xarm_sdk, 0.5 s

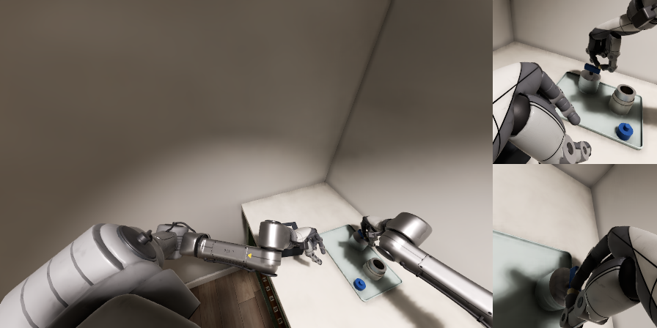R 713 -125 106, -1 -14 -99, 89 45 -7, 0, tips 18 40 122, 19 63 124, 7 47 75, -11 44 67. L 509 9 147, 2 -68 -73, -100 -3 0, 13, tips 15 -30 134, 16 -71 135, 7 -47 81, -11 -43 71. Base. Camera 126 52 751, 65 48 -59, 59 -80 0
right.set_servo_cartesian([713.2, -125.2, 106.4, -176.0, 6.7, 117.6])
right.set_gripper_position(0)
right.move_thumb(17.9, 40.1, 122.4)
right.move_index(19.1, 62.5, 123.6)
right.move_middle(7.1, 46.7, 75.1)
right.move_ring(-10.7, 44.4, 67.3)
left.set_servo_cartesian([508.6, 9.0, 146.8, -179.7, -42.9, -88.7])
left.set_gripper_position(105)
left.move_thumb(15.1, -29.8, 134.1)
left.move_index(16.4, -70.6, 135.3)
left.move_middle(7.1, -46.8, 80.6)
left.move_ring(-11.2, -43.5, 71.2)
base.move(0.0, 0.0, 0.0)

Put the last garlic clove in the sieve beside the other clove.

right.set_servo_cartesian([677.9, -182.0, 93.9, -171.5, 6.5, 114.0])
right.set_gripper_position(1)
right.move_thumb(18.3, 42.8, 121.4)
right.move_index(19.7, 58.9, 122.2)
right.move_middle(7.1, 46.7, 75.7)
right.move_ring(-10.7, 44.0, 67.5)
left.set_servo_cartesian([508.7, 8.4, 147.0, -179.6, -42.8, -88.6])
left.set_gripper_position(106)
left.move_thumb(14.9, -29.6, 134.1)
left.move_index(15.7, -71.5, 135.5)
left.move_middle(6.5, -46.7, 80.4)
left.move_ring(-11.2, -43.4, 71.3)
base.move(0.0, 0.1, 0.0)
